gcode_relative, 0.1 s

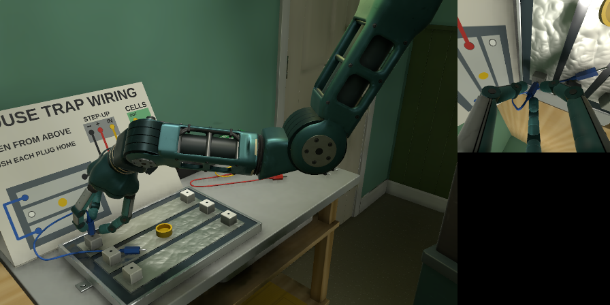R 396 435 79, 24 39 -89, -97 15 -20, 26, tips 0 -21 152, 18 11 152, -19 11 153. Camera -305 535 510, 80 -46 -40, -50 -87 0

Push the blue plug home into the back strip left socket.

G91 G1 X0.9 Y1.1 Z-0.1 A-3.6 B2.2 C-0.3 S26.3
